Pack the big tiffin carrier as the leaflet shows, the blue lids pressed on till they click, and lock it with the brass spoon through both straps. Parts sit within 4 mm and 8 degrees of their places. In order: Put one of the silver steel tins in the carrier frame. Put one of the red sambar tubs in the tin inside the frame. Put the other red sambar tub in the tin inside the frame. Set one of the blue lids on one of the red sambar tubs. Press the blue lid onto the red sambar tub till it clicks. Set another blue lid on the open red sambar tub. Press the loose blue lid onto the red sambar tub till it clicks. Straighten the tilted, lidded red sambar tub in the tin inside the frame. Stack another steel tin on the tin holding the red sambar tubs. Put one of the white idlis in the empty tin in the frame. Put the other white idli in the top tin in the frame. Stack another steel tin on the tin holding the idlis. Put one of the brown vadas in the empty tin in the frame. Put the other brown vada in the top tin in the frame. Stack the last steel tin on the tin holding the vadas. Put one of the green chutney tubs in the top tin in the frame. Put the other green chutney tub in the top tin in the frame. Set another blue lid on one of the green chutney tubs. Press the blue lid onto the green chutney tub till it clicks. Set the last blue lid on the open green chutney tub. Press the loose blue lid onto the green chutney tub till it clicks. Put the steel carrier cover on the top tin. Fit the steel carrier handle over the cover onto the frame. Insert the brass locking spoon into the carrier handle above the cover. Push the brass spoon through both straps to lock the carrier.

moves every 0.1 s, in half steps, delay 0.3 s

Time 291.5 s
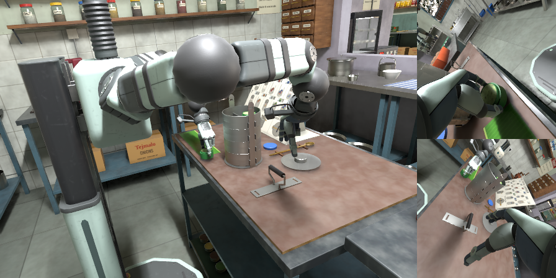C523 R542576405500600500502500600081t513490603i520589604m505590605r492534555e492514338 L485612491500600499463501593031t513491604i512431605m505463554r492466549e440527560

L501396481
L508396479t500481498r500499499
L512396479e497450486
L521398478
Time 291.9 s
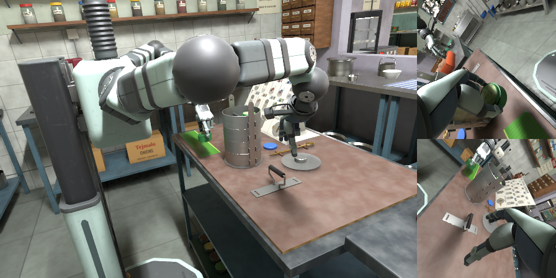C523 R542576405500600500502500600081t513490603i520589604m505590605r492534555e492514338 L485594489500600499463501593032t513491604i512431605m505463553r492465548e436517560

L532404478
L547420477
L562442478
L575476481
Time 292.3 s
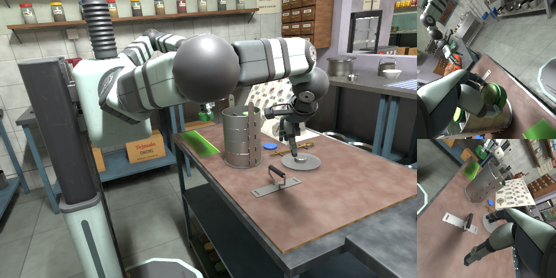C523 R542576405500600500502500600081t513490603i520589604m505590605r492534555e492514338 L489569483500600499463501593031t512491605i512431605m505462553r492465547e435505557

L582504486
L566524495
L544532502499500497500
L518522504
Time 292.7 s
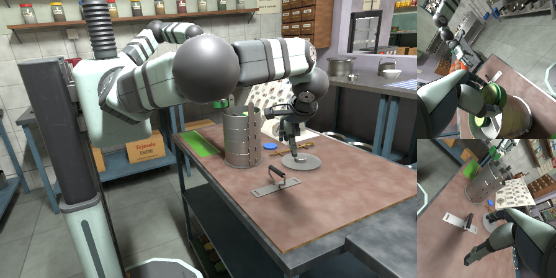C523 R542576405500600500502500600081t513490603i520589604m505590605r492534555e492514338 L504559479499600499463501593031t512491605i512431605m505462553r492465547e443498549

L501506503
hold
hold
L498514499502500501500e508512501
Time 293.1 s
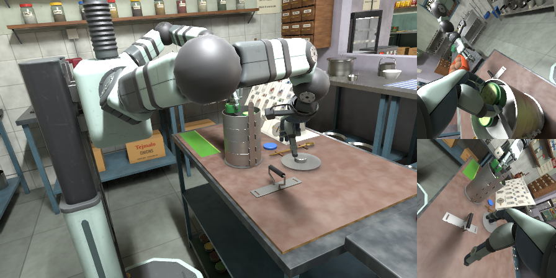C523 R542576405500600500502500600081t513490603i520589604m505590605r492534555e492514338 L513564479500600498463502593031t512491605i512431605m505462553r492465547e451500544

L498530499
L498536499502500501500
L497536501
L496534500
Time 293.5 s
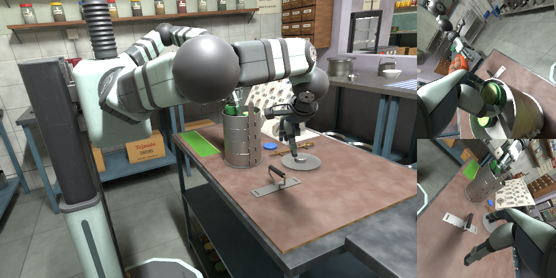C523 R542576405500600500502500600081t513490603i520589604m505590605r492534555e492514338 L513567478500600499463501593031t512491605i512431605m505462553r492465547e452501544

L496530500
L496516500
hold
hold
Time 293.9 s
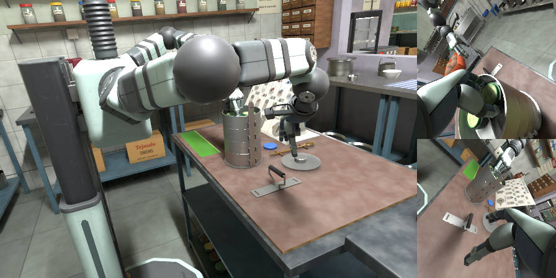C523 R542576405500600500502500600081t513490603i520589604m505590605r492534555e492514338 L513574478499600500463500593031t512491605i512431605m505462553r492465547e454505544

L497498501
Lt501486499i502513499r500499500
Lt500495500i500505500r500499500
Lt500501500i500499500r500501500
Lr500501500
Lt500501500i500499500
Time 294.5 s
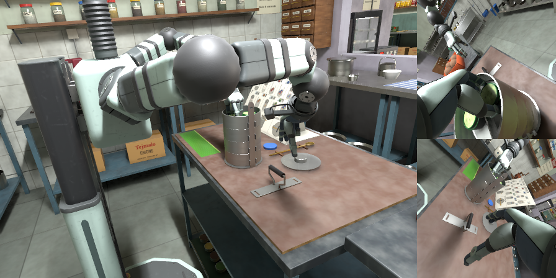C523 R542576405500600500502500600081t513490603i520589604m505590605r492534555e492514338 L513576478500600500463500593032t512491605i512431605m505462553r492464547e455506544

hold
Lt500503500i500497500
Lt500504500i500497500
L497496501t500503500
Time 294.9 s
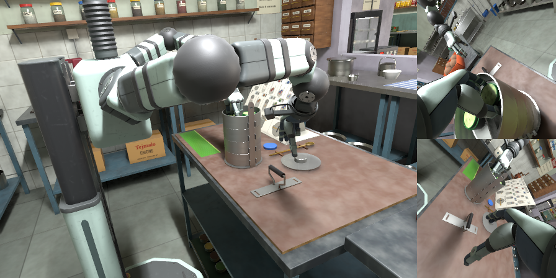C523 R542576405500600500502500600081t513490603i520589604m505590605r492534555e492514338 L513576478499600500463500593034t512493605i512429605m505462553r492465547e455506544

L497480501t500501500m500501504r500501504
L497464501t501499500m500501506r500501506
L494460504m500501506r500501506
L488462510501498498500i501500500m500500505r500500505
L478462524501494498500m500500504r500500503
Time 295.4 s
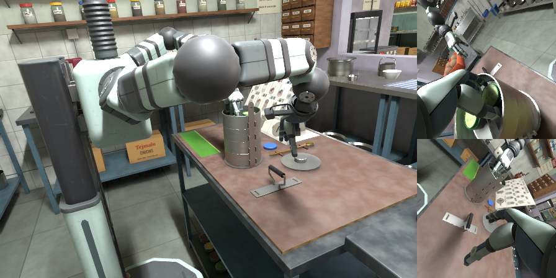C523 R542576405500600500502500600081t513490603i520589604m505590605r492534555e492514338 L513575478499600500463500593039t511497605i512426605m505463553r492465547e455505544

L467462537501494498500t500503500i500497500
L452468559502492494500t500506500i500494500e435498542
L445478578503488493500e418508553
L449492590502486494500e415516549
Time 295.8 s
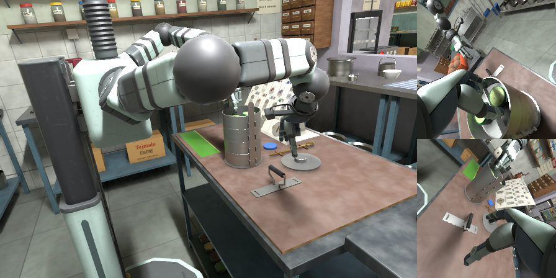C523 R542576405500600500502500600081t513490603i520589604m505590605r492534555e492514338 L511567479500600500462500592038t512496605i512426605m505464560r492466554e450500546

L460506596504486495500e422524541
L478520599504486495500
L494530596505488493500
L505536594505488493500
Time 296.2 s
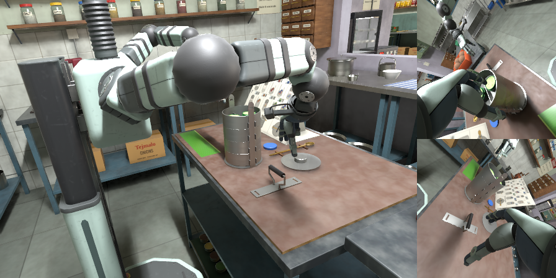C523 R542576405500600500502500600081t513490603i520589604m505590605r492534555e492514338 L502561494505600501455501589046t512501605i513421605m505464562r492466555e432501556

L512540592504488495500
L517544592504488495500
L519546591504488495500
L521548587505488493500
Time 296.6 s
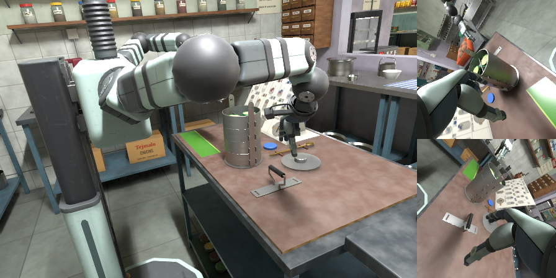C523 R542576405500600500502500600081t513490603i520589604m505590605r492534555e492514338 L498566515509599505446501584047t512502605i513420605m505464562r492466555e420508562

L521548587505488493500
L520548589505486493500
L523546588505486493500
L523544588507488494500
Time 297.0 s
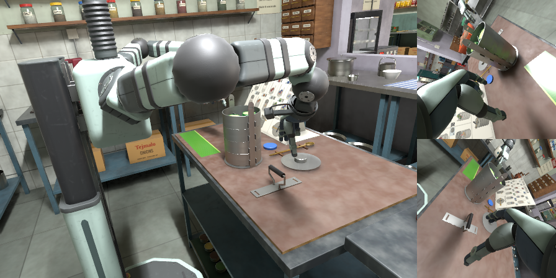C523 R542576405500600500502500600081t513490603i520589604m505590605r492534555e492514338 L503576535512599508438501579047t512502605i513420605m505464562r492466555e418513564

L522542589506488496500
L522542589504486495500
L523544588505486493500
L522550583507488494500
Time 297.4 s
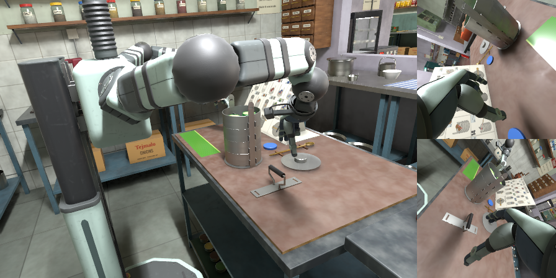C523 R542576405501600500502500600081t513490603i520589604m505590605r492534555e492514338 L509588558516598514430501572047t512502605i513420605m505464562r492466555e421517565

L519554574506490496500
L512554547503492497500
L506546524
L501526509
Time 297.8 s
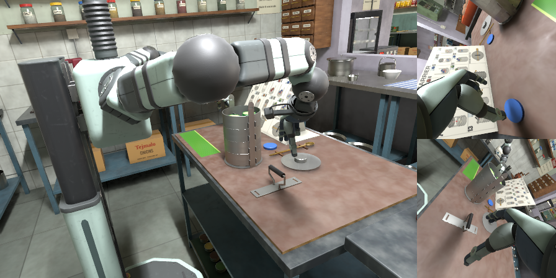C523 R542576405501600500502500600081t513490603i520589604m505590605r492534555e492514338 L514599577518597518424502565047t512502605i513420605m505464562r492466555e428523564

hold
L497498497501500498500
hold
hold
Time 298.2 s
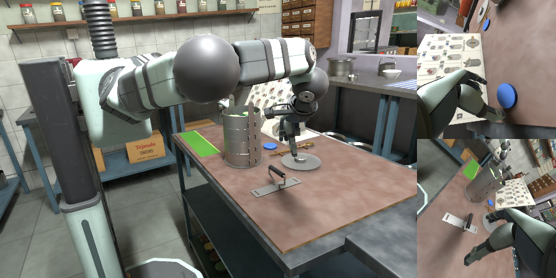C523 R542576405500600500502500600081t513490603i520589604m505590605r492534555e492514338 L516609585518596520421502562047t512502605i513420605m505464562r492466555e434530563

L498516499
L498532499503500499500
L499538497
L499534497e510534497
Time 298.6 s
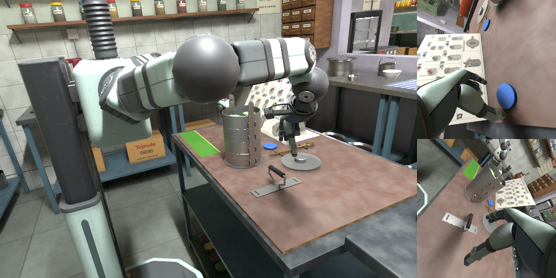C523 R542576405501600500502500600081t513490603i520589604m505590605r492534555e492514338 L516608585519596520422502562047t512502605i513420605m505464562r492466555e433530563

L499530497e510530495
L496524499
L499512497
L498504499
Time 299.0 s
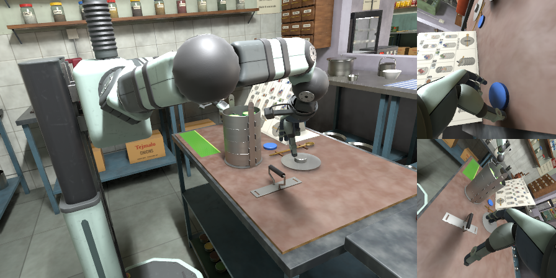C523 R542576405500600500502500600081t513490603i520589604m505590605r492534555e492514338 L516616585519596521422502562047t512502605i513420605m505464562r492466555e435535562

Lt501499500
hold
Lt501498500i500501500
L497502501t501495500i500504500
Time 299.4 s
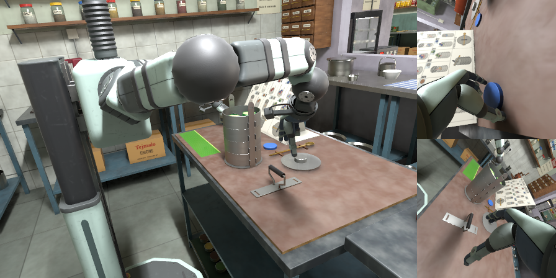C523 R542576405501600500502500600081t513490603i520589604m505590605r492534555e492514338 L516619584519596522421501562048t512503604i513420605m505464562r492466555e436537562

L497500501t501494500
Li500505500
Lt500493500i500505500
Li500505500
Lt500493500i500505500
Li500506500
Lt501494500
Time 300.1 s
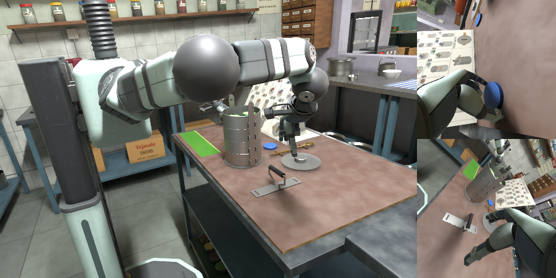C523 R542576405500600500502500600081t513490603i520589604m505590605r492534555e492514338 L516619585519596522421501562043t512500604i512424605m505464562r492466555e436537562

Lt501494500i500506500
Lt501499501i501501500
Lt501493501i501508500m500500499
Lt502486500i502514499m500500497r500500498
L496498499t502481499i502518498
L496480499m500500497r500500498
L498456493t502481498i501518498m500500497r500500498
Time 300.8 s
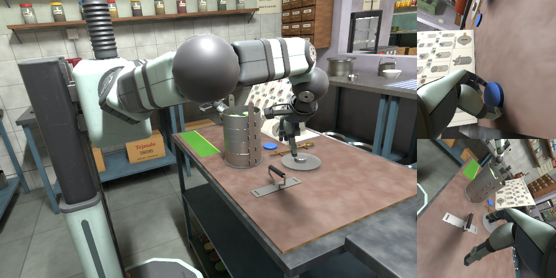C523 R542576405500600500502500600081t513490603i520589604m505590605r492534555e492514338 L516619584519596522422502562035t511495604i512429605m505464562r492466555e436537562

L504436474501504498500r500500498
L510428450500508500500m500500497r500500498
L516434429500510500500
L520442418500510500500m500500497r500500498
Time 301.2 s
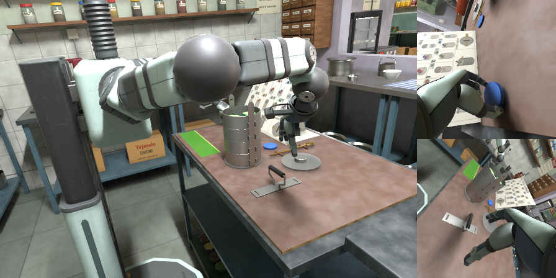C523 R542576406500600500502500600081t513490603i520589604m505590605r492534555e492514338 L516615584519596521421502562033t512493605i513431605m505464558r492466553e434534563

L520446413499510502500e504470495
L518448413499510502500e511478493
L516448412500512500500t500482498m500499499r500499498
L516446412500512500500
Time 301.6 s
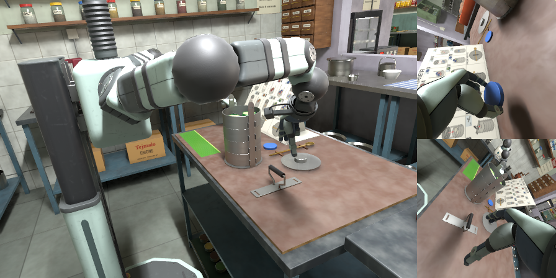C523 R542576405500600500502500600081t513490603i520589604m505590605r492534555e492514338 L520600570521596520426502567033t512493605i512430605m505464555r492466551e432524563

L516446412500510500500
L517444415500510500500
L520444418499512502500m500499499r500499499
L527446418497512501500
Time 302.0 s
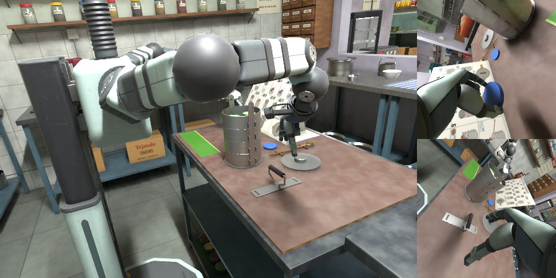C523 R542576405500600500502500600081t513490603i520589604m505590605r492534555e492514338 L524591553522596519431501572033t512493605i512430605m505463554r492465549e433518562

L531446418498510499500
L531448418500510500500e545476466
L528448414500510500500e546478462
L522452412500510500500e543476460
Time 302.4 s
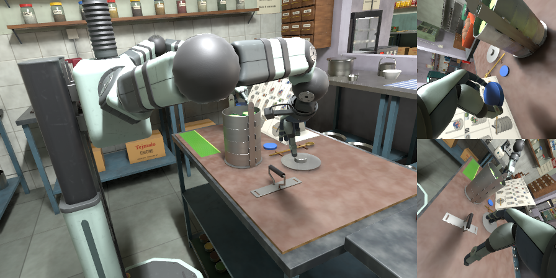C523 R542576405500600500502500600081t513490603i520589604m505590605r492534555e492514338 L529577532523596516438501579034t512493605i512430605m505462553r492464547e439511557

L509458409500512500500e535478464
L492466407500512500500
L473476407498510499500
L459488410498510499500
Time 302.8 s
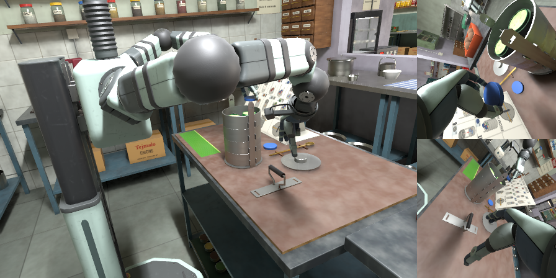C523 R542576405500600500502500600081t513490603i520589604m505590605r492534555e492514338 L536566513524596515444501583034t512493605i512430605m505462552r492464547e448505549

L459506427500510500500
L468518443500508500500
L484528468
L500530489498502499500
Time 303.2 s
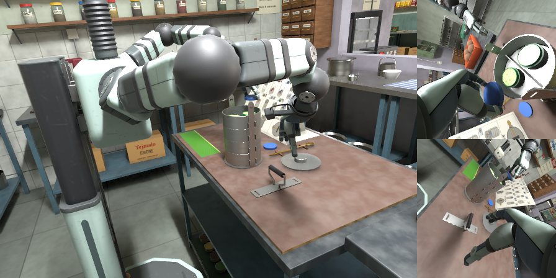C523 R542576405500600500502500600081t513490603i520589604m505590605r492534555e492514338 L533561494524596513450501587034t512493605i512430605m505462552r492464547e452501544

L503520499
hold
hold
hold
